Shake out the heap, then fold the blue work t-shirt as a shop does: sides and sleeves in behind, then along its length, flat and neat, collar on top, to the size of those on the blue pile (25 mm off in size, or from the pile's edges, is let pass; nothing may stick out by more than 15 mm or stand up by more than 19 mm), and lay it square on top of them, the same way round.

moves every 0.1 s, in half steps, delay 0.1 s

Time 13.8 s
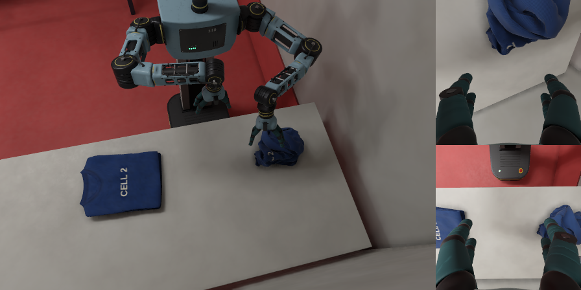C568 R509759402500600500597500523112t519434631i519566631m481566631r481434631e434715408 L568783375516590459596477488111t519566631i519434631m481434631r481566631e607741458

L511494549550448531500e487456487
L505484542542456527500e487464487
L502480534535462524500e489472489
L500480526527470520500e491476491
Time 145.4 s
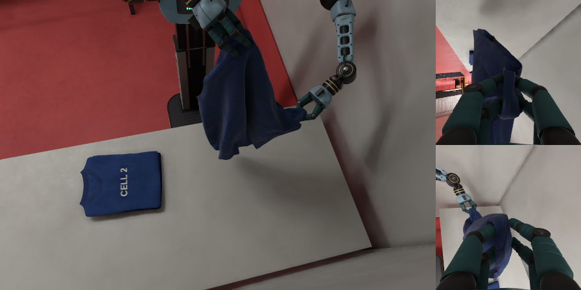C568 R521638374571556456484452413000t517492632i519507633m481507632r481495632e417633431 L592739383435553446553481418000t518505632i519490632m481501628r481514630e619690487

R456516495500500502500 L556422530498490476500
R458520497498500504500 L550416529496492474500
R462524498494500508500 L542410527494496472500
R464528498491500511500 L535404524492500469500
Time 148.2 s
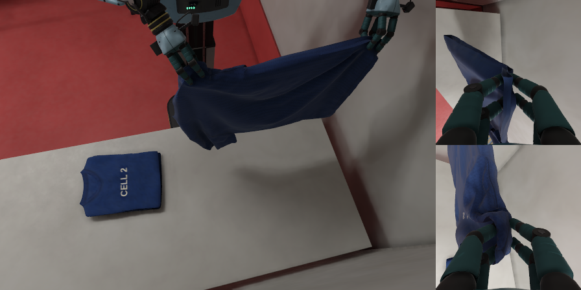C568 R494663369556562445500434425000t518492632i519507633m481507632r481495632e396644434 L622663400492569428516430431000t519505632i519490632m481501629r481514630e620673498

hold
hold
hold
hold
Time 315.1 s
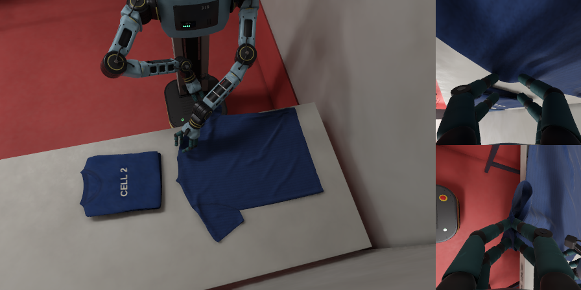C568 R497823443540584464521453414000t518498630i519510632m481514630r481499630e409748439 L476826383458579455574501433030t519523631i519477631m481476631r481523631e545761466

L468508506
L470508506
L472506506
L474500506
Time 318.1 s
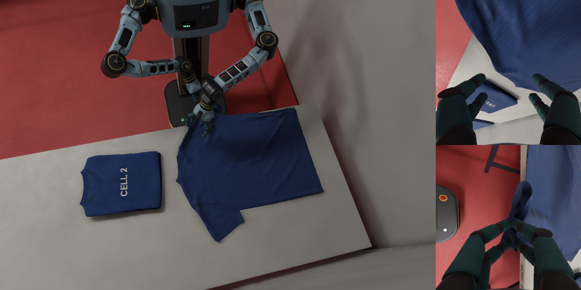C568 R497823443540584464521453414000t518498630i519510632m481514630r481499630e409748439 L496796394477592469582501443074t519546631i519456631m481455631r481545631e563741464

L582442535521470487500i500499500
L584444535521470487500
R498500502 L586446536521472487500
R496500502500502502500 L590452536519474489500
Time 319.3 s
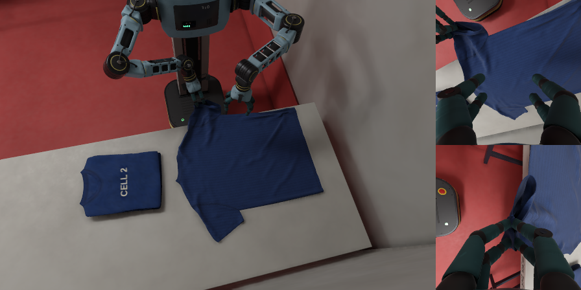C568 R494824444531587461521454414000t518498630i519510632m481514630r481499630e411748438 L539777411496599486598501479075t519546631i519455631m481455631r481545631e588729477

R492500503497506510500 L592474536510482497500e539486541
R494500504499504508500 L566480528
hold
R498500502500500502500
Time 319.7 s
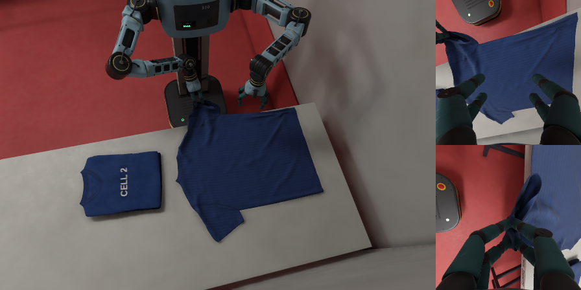C568 R493824444525588460520455413000t518498630i519510632m481514630r481499630e414748438 L552773416498600490599500487075t519546631i519455631m481455631r481545631e595727484

hold
hold
hold
hold
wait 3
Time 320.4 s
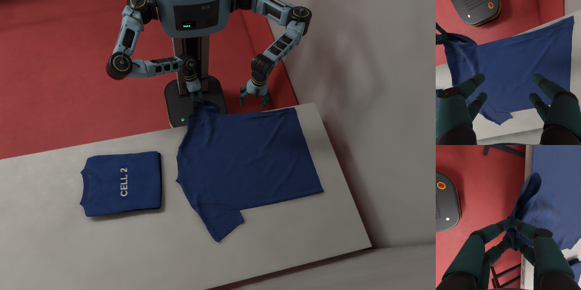C568 R493824444525588460521455413000t518498630i519510632m481514630r481499630e414748438 L553773416499600491599500488075t519546631i519455631m481455631r481545631e595727485

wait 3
L525516514502514500500
L550534525502528498500
L572550537504538498500
L580556541504544498500
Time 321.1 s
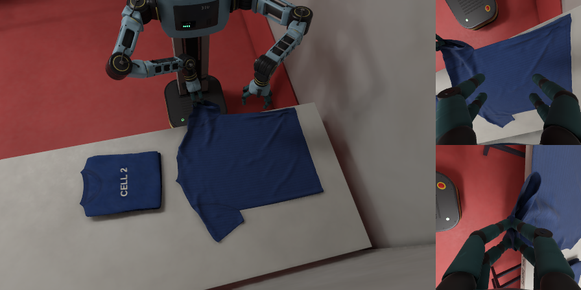C568 R493824444525588460521455413000t518498630i519510632m481514630r481499630e414748438 L558776418499600492598500480075t519546631i519455631m481455631r481545631e597728487

L582558541504546496500
L584556541504546496500
L582556541504546496500
L582556541504546496500
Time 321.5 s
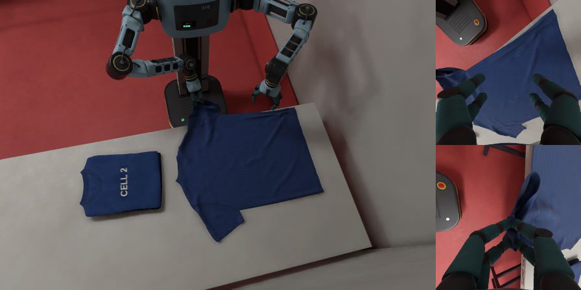C568 R493824444525588460521455413000t518498630i519510632m481514630r481499630e414748438 L571785424498600494590499456075t519546631i519455631m481455631r481545631e604732495

L582558541504546496500
L582556541504546496500
L582556541504548496500
L582556541504548496500
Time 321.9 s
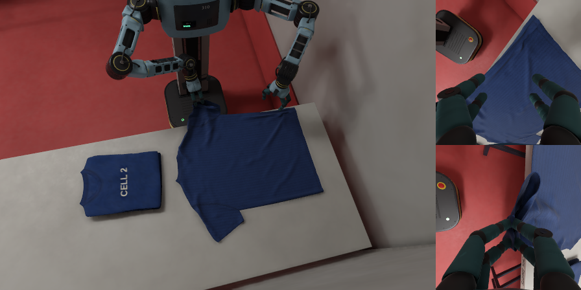C568 R493824444525588460521455413000t518498630i519510632m481514630r481499630e414748438 L584794430498600497576499435075t519546631i519455631m481455631r481545631e608736504

L580560541504546496500
L576562539504546496500
L574566537504544496500
L568570534502542498500e507510522
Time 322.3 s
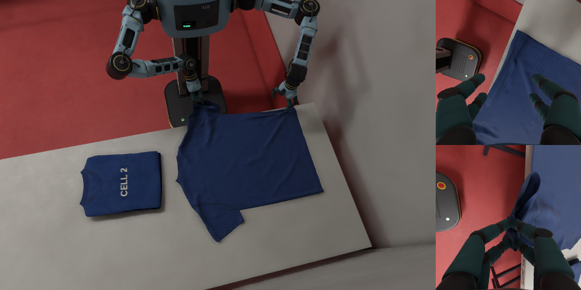C568 R493824444525588460521455413000t518498630i519510632m481514630r481499630e414748438 L597804436499600500557500418075t519546631i519455631m481455631r481545631e611739511

L564574532500540498500
L562578532500538498500
L560580530498538498500
L556578528498536500500
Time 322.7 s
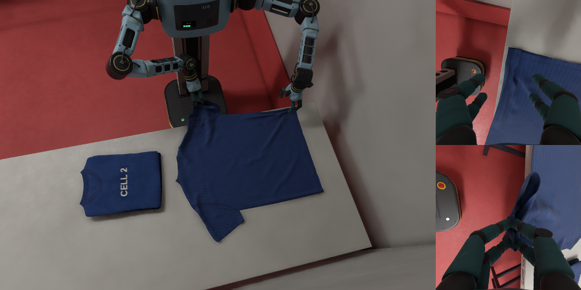C568 R493824444525588460521455413000t518498630i519510632m481514630r481499630e414748438 L607816441500600501537501407075t519546631i519455631m481455631r481545631e612741515

L541556523498526500500
hold
L508510506
L500502502500502498500
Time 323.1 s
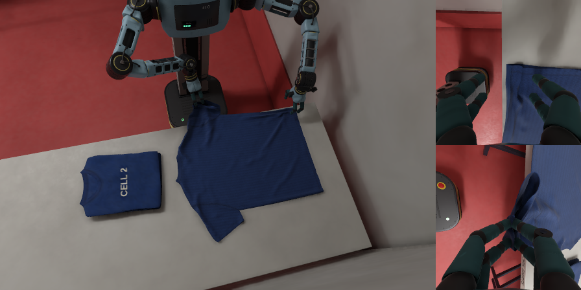C568 R493824444525588460521455413000t518498630i519510632m481514630r481499630e414748438 L614825444499600500524500403075t519546631i519455631m481455631r481545631e612743516

hold
hold
L498498502
hold
L498502502
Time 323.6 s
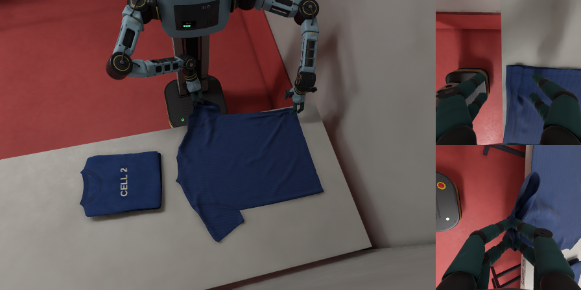C568 R493824444525588460521455413000t518498630i519510632m481514630r481499630e414748438 L614825444500600500524500403075t519546631i519455631m481455631r481545631e612744516

L498508502
L498512500
L498512500
L498512500
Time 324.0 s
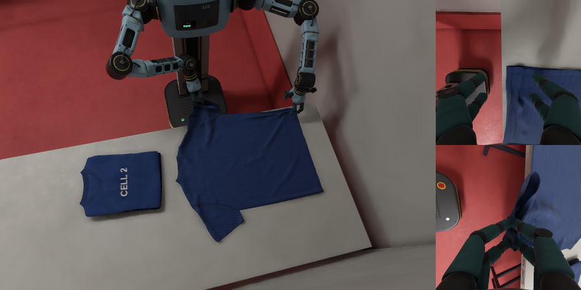C568 R493824444525588460521455413000t518498630i519510632m481514630r481499630e414748438 L614827444500600501524501403075t519546631i519455631m481455631r481545631e612744516

L498514500
L498514500
L498514500
L496514500
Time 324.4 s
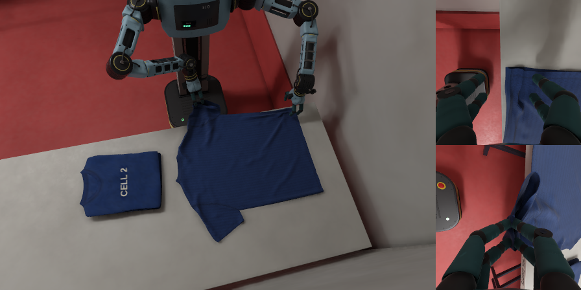C568 R493824444525588460521455413000t518498630i519510632m481514630r481499630e414748438 L614829444500600501524501403075t519546631i519455631m481455631r481545631e612745515

L496514500
L498512500
L498512502
L498512502
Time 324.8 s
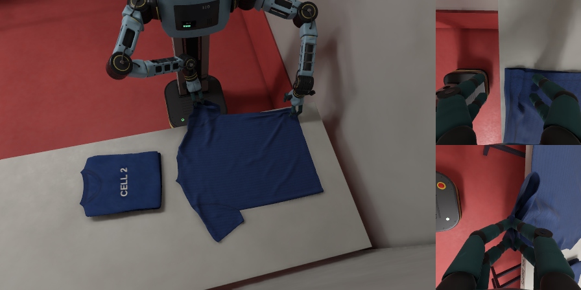C568 R493824444525588460521455413000t518498630i519510632m481514630r481499630e414748438 L614831444500600501524500403075t519546631i519455631m481455631r481545631e611746514

L498508502
hold
hold
hold
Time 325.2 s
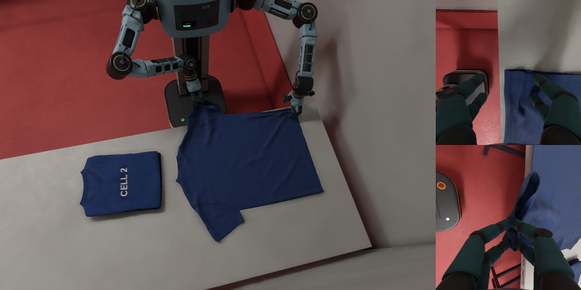C568 R493824444525588460521455413000t518498630i519510632m481514630r481499630e414748438 L614833444500600500524500403075t519546631i519455631m481455631r481545631e611746513

hold
hold
L496498500
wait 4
Lt500495500i500505500m500505500r500495500
hold
Lt500495500i500505500m500505500r500495500
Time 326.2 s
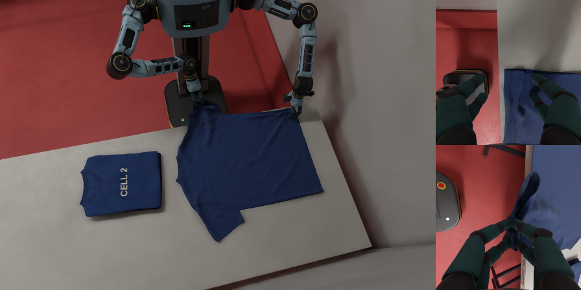C568 R493824444525588460521455413000t518498630i519510632m481514630r481499630e414748438 L614833443500600500524500403070t519543631i519457631m481456631r481543631e611746513

Lt500495500i500505500m500505500r500495500
Lt500495500i500505500m500505500r500495500
Lt500495500i500505500m500505500r500495500
Lt500495500i500505500m500505500r500495500
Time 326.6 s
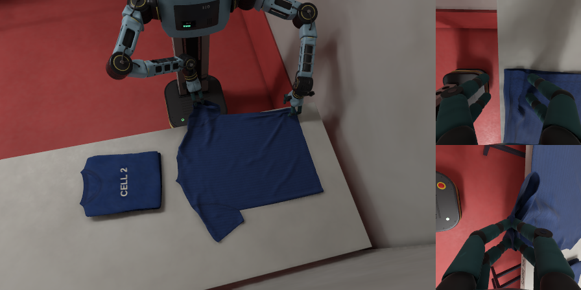C568 R493824444525588460521455413000t518498630i519510632m481514630r481499630e414748438 L614833443500600500524500403059t519537631i519462631m481462631r481538631e611746513

Lt500495500i500505500m500505500r500495500
Lt500495500i500505500m500505500r500495500
Lt500495500i500505500m500505500r500495500
Lt500495500i500505500m500505500r500495500
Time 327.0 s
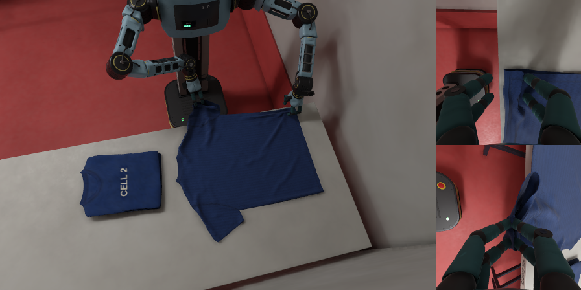C568 R493824444525588460521455413000t518498630i519510632m481514630r481499630e414748438 L614833443500600500524500403047t519531631i519468631m481468631r481532631e611746513

Lt500495500i500505500m500505500r500495500
Lt500495500i500505500m500505500r500495500
Lt500495500i500505500m500505500r500495500
Lt500495500i500505500m500505500r500495500
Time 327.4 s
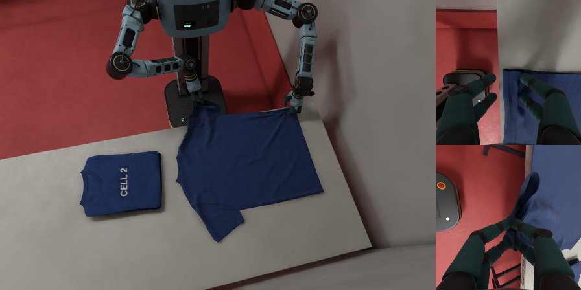C568 R493824444525588460521455413000t518498630i519510632m481514630r481499630e414748438 L614833443500600500524500403036t519525631i519473631m481473631r481527631e611746513

Lt500495500i500505500m500506500r500495500
Lt500495500i500505500m500505500r500495500
Lt500495500i500505500m500505500r500495500
Lt500495500i500505500m500505500r500495500
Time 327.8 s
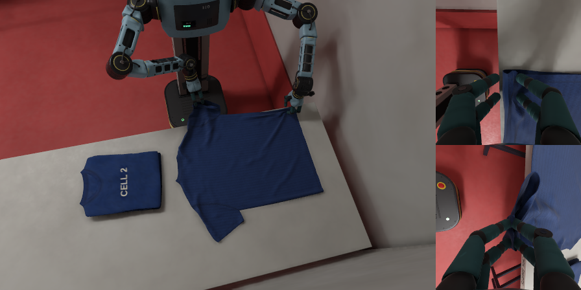C568 R493824444525588460521455413000t518498630i519510632m481514630r481499630e414748438 L614833443500600500524500403024t519519631i519479631m481479631r481521631e611746513

Lt500495500i500505500m500505500r500495500
Lt500495500i500505500m500505500r500495500
Lt500495500i500505500m500505500r500495500
Lt500495500i500505500m500505500r500495500
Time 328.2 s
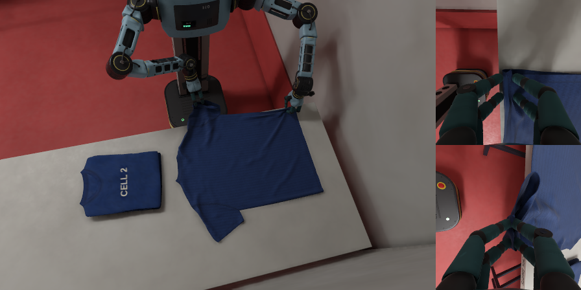C568 R493824444525588460521455413000t518498630i519510632m481514630r481499630e414748438 L614833443500600500524500403012t519513631i519485631m481485631r481516631e611746513

Lt500495500i500505500m500506500r500495500
Lt500495500i500505500m500506500r500495500
Lt500495500i500505500m500506500r500495500
Lt500495500i500505500m500506500r500495500
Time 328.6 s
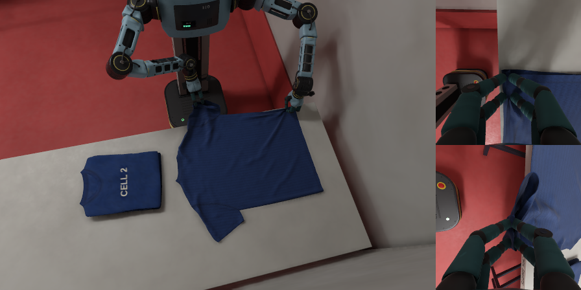C568 R493824444525588460521455413000t518498630i519510632m481514630r481499630e414748438 L614833443500600500524500403001t519507631i519490631m481491631r481511631e611746513

Lt500494500i500506500m500506500r500494500
Lt500494499i500507499m500507499r500493499
Lt500496499i500509499m500507499r500492499
Lt500495498i500507497m500507497r500493497
Lt500485492i500522488m500522488r500478488
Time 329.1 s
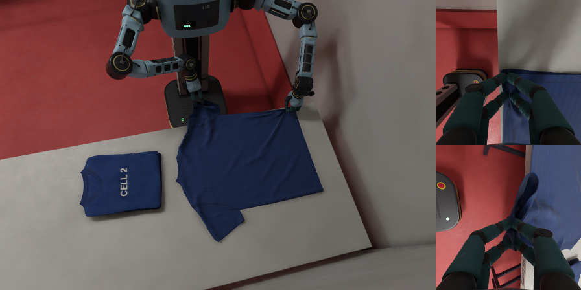C568 R493824444525588460521455413000t518498630i519510632m481514630r481499630e414748438 L614833443500600500524500403000t519505633i519491634m481493633r481510633e611746513

Lt500476486i500534477m500534477r500466477
Lt500473482i500539471m500539470r500460471
hold
Lr500460471
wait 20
R498490494508502505500 L498494500
R501480486515502509500 L498488498
R501472480521502511500 L500482496
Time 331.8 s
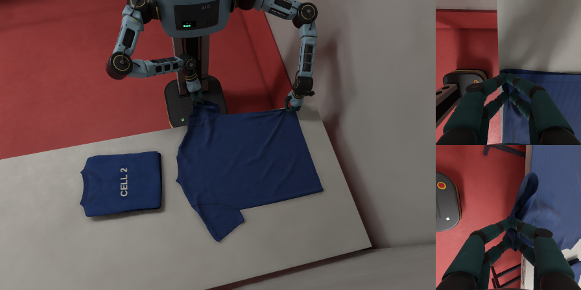C568 R493824444524589461521456413000t518498630i519510633m481514630r481499630e414748438 L614833443500600500524500403000t519502631i519493632m481494633r481509633e611746513

R503468478523502514500 L500478496
R504466476523504514500 L500478494
R504466474523504514500e510464495 L500478494
R506468472521502509500 L501478490
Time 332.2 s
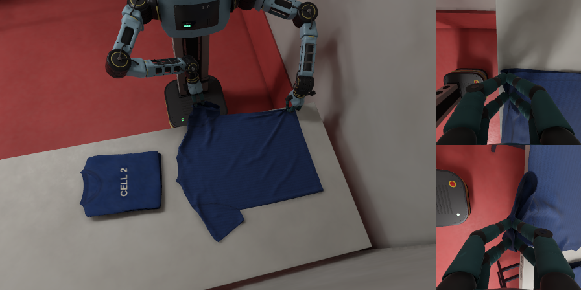C568 R494819440517594471522468408000t518498630i519510633m481514630r481499630e414743437 L614830443500600500524500403000t519502631i519493632m481494633r481509633e611745513

R506470470518500507500 L501480488
R506472468514500505500 L501480486
R504474466512500505500 L501480486
R504474464510500505500 L501480486
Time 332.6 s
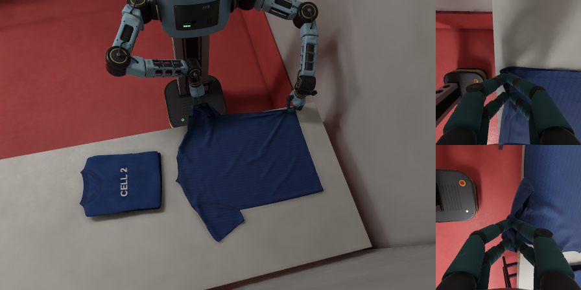C568 R495815436512597481523478405000t518498630i519510633m481514630r481499630e415739436 L614827441500600500524500403000t519502631i519493632m481494633r481509633e611745512

R504474464510500505500 L501480486
R506474464510502505500 L501480484
R504476466510502505500 L501482484
R504482476 L501486490
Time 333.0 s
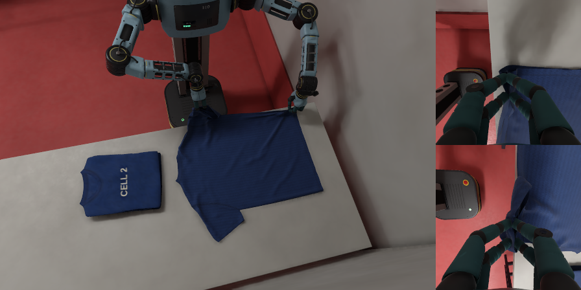C568 R496811430510599487523485404000t518498630i519510633m481514630r481499630e416737436 L615824438500600500524500403000t519502631i519493632m481494633r481509633e610744511

hold
hold
hold
hold
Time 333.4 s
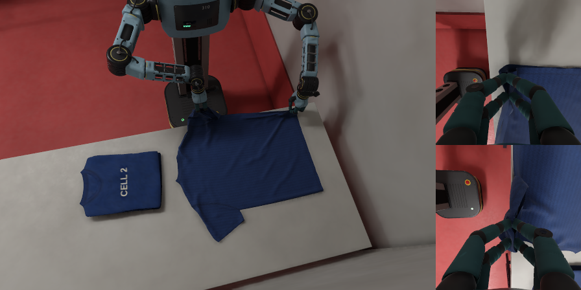C568 R496809427508599489523488403000t518498630i519510633m481514630r481499630e417737436 L615823437500600500524500403000t519502631i519493632m481494633r481509633e610744510

hold
hold
R496500500
hold
hold
hold
R496500502
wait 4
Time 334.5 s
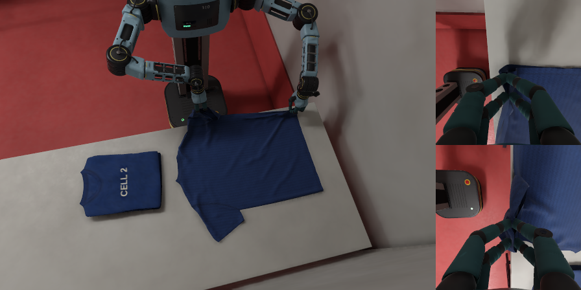C568 R496809427508599489523488403000t518498630i519510633m481514630r481499630e417737436 L615823437500600500524500403000t519502631i519493632m481494633r481509633e610744510

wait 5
R501494484 L498496494
R506490466 L501492486
R509488452 L501490480
R509486446 L503490478
R510486444500500500500 L501490478
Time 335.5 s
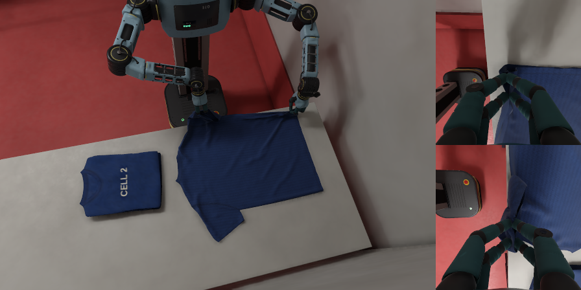C568 R497808423508599489523488403000t518498630i519510633m481514630r481499630e418737436 L616822435500600501524500403000t519502631i519493632m481494633r481509633e610744508

R510488444 L503488478
R510490444e522494497 L502490476
R510492443 L504490474
R510492441 L504492472
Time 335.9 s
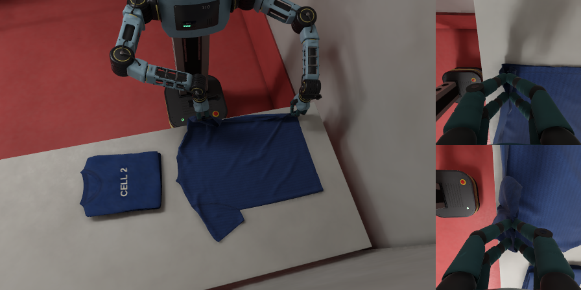C568 R499806414508599490523488403000t518498630i519510633m481514630r481499630e421737435 L616821431500600501524501403000t519502631i519493632m481494633r481509633e608744504

R510494439 L504492472
R510496439 L504494470
R510498439 L504496470
R510500437 L504498468
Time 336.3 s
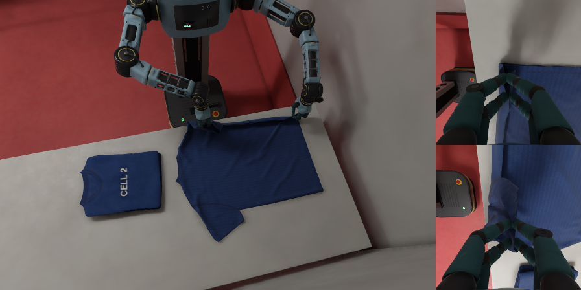C568 R501806404508599490523489403000t518498630i519510633m481514630r481499630e425737435 L617820426500600501524501403000t519502631i519493632m481494633r481509633e606745500

R510502435 L504500468
R512504433 L504502468
R512506431 L506502466
R512506431 L506504466
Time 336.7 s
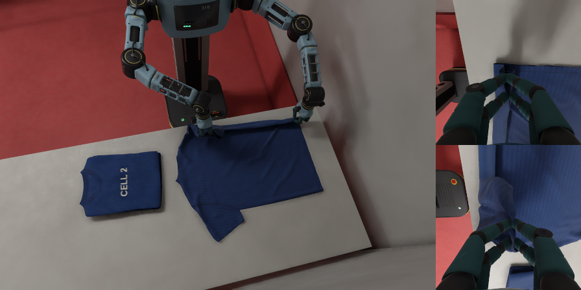C568 R503806393508599490523489403000t518498630i519510633m481514630r481499630e432739435 L618820421500600501524501403000t519502631i519493632m481494633r481509633e602746494

R510506435 L504504468
R507504452 L501502478
L499500488
hold
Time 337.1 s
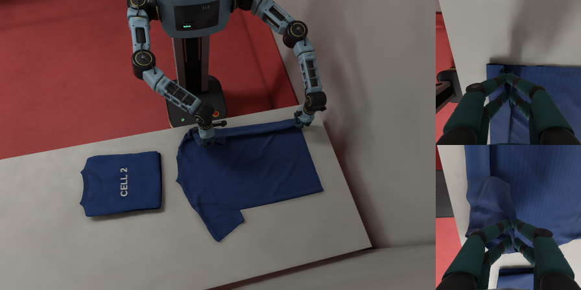C568 R505807383508599491523489403000t518498630i519510633m481514630r481499630e441741436 L620821416500600501524501403000t519502631i519493632m481494633r481509633e597748487

hold
hold
hold
hold
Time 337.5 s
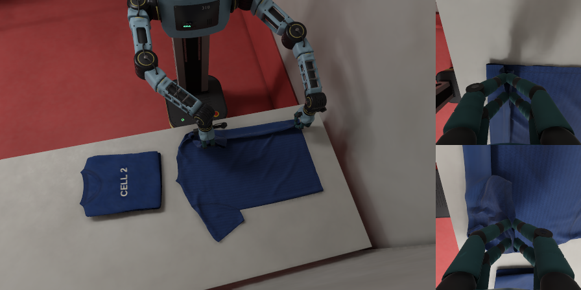C568 R505807381508599490523488403000t518498630i519510633m481514630r481499630e442742436 L620821415500600500524500403000t519502631i519493632m481494633r481509633e596748486

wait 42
R496498506 L496496506
R495498508 L495496508 B502500500
R495498510 L495496510 B503500500
R495500510 L495498510 B504500500
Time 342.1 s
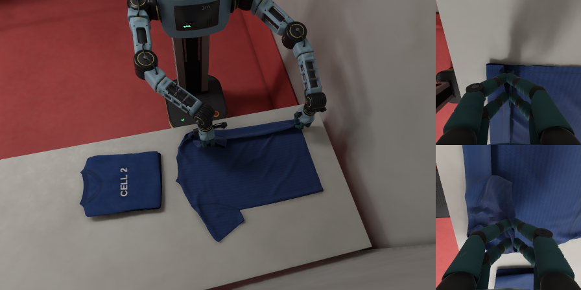C568 R505807382508599489523488403000t518498630i519510633m481514630r481499630e442742436 L620821415500600500524500403000t519502631i519493632m481494633r481509633e597748486

R495500512 L495498512 B504500500
R493498514e494494498 L495498516 B505500500
R493498518e492490497 L493498518 B506500500
R493498520e490492497 L495498522 B507500500
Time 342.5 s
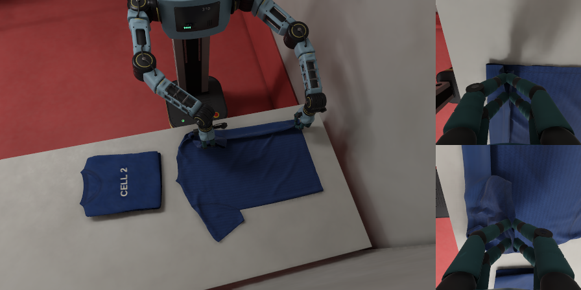C568 R505807381508599489523488403000t518498630i519510633m481514630r481499630e441741434 L620821415500600500524500403000t519502631i519493632m481494633r481509633e599747487

R493500522 L495498522 B507500500
R492500524 L492498524 B508500500
R492498526 L492496526 B509500500
R490498527 L490496527 B510500500
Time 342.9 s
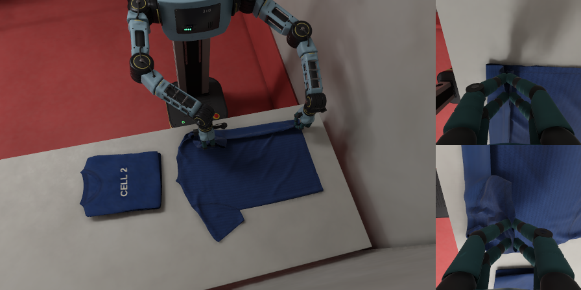C568 R506807381508599489523488403000t518498630i519510633m481514630r481499630e438740430 L620821415500600500524500403000t519502631i519493632m481494633r481509633e603747487

R490498529 L490498529 B510500500
R490498531 L490498531 B511500500
R490498533 L490498533 B512500500
R490500533 L490498535e516488527 B512500500
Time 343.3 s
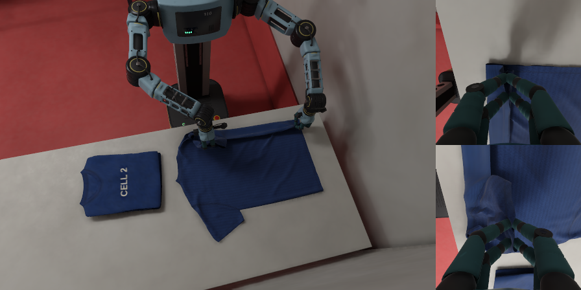C568 R505807381508599489523488403000t518498630i519510633m481514630r481499630e436739426 L620821414500600500524500403000t519502631i519493632m481494633r481509633e607746488

R490500535 L490498535 B513500500
R490500537 L489498539 B514500500
R489498539 L489498539 B514500500
R489500541 L489498541 B514500500
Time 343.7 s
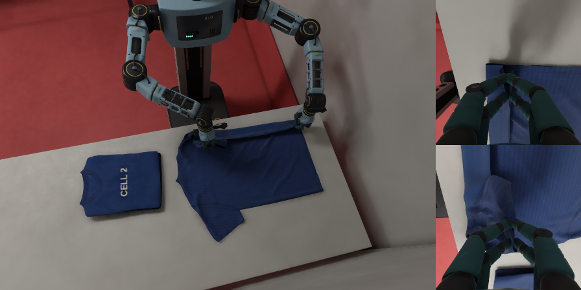C568 R506807381508599489523487403000t518498630i519510633m481514630r481499630e433739420 L620821414501600500524500403000t519502631i519493632m481494633r481509633e611744488

R487498543 L489498543 B515500500
R487498543e480492501 L487498543 B515500500
R487500543e482492499 L487498543 B516500500
R487500545e480492501 L487498545 B516500500
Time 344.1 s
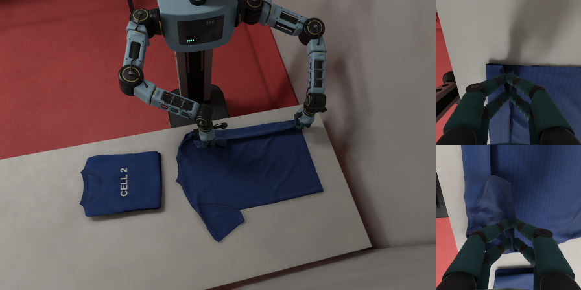C568 R506807381508599489523487403000t518498630i519510633m481514630r481499630e431738414 L620821414501600500524500403000t519502631i519493632m481494633r481509633e615743488

R487500545e480496501 L487498545 B516500500
R487498545e482496501 L487498547 B517500500
R487498547e484494503 L487498549e508496525 B517500501
R487500547 L487498547e507500541 B517500501
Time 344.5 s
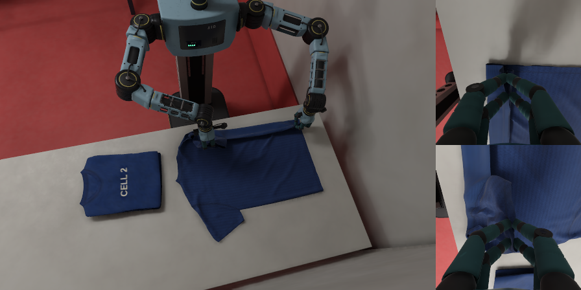C568 R506807381508599489523487403000t518498630i519510633m481514630r481499630e429737407 L620821414501600500524500403000t519502631i519493632m481494633r481509633e619742487

R487500549 L487498549 B517500500
R487498549 L487498549 B518500500
R485498549 L487498549 B518500500
R487498549 L487498549 B518500500
